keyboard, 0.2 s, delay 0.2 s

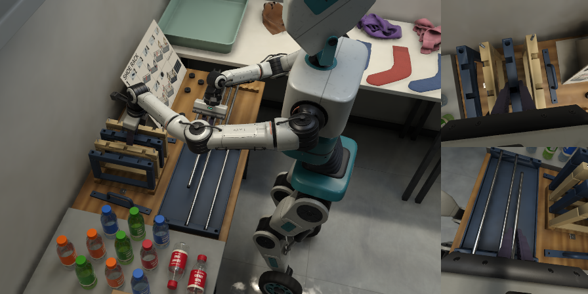R -10 1380 1242, -18 86 -48, -97 -8 21, 12. L -282 1313 1182, -19 98 4, 22 0 98, 24. Base. Camera 2174, 3 75 66, 100 -4 0

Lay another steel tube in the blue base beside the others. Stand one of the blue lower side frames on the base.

R> a22 r1 s40 j1 x12 L> x23
